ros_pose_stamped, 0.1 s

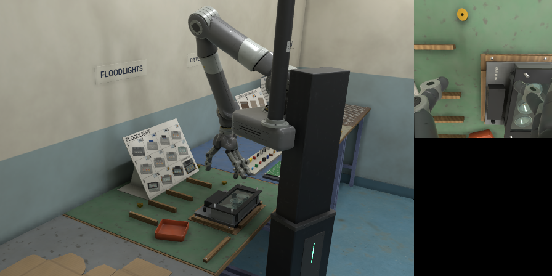R 360 22 129, -1 6 -100, -93 -36 -1, 120, tips 0 -75 176, 30 121 160, 0 68 178, -30 125 157. Base. Camera -965 1114 830, 76 -57 -31, -59 -81 4
pose: {position: {x: 0.3600, y: 0.0223, z: 0.1289}, orientation: {x: -0.823, y: 0.567, z: 0.022, w: 0.020}}
gripper: {position: 0.1202}
thumb: {thumb_x: 0.0000, thumb_y: -0.0752, thumb_z: 0.1761}
index: {index_x: 0.0303, index_y: 0.1209, index_z: 0.1604}
middle: {middle_x: 0.0000, middle_y: 0.0684, middle_z: 0.1784}
ring: {ring_x: -0.0303, ring_y: 0.1249, ring_z: 0.1568}
base: {forward: 0.0000, left: 0.0000, turn_left: 0.000}

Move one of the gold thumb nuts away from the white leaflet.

pose: {position: {x: 0.3887, y: -0.0037, z: 0.1288}, orientation: {x: -0.818, y: 0.574, z: 0.029, w: 0.024}}
gripper: {position: 0.1049}
thumb: {thumb_x: 0.0000, thumb_y: -0.0682, thumb_z: 0.1761}
index: {index_x: 0.0303, index_y: 0.1243, index_z: 0.1572}
middle: {middle_x: 0.0000, middle_y: 0.0574, middle_z: 0.1784}
ring: {ring_x: -0.0303, ring_y: 0.1244, ring_z: 0.1568}
base: {forward: 0.0001, left: 0.0000, turn_left: 0.000}
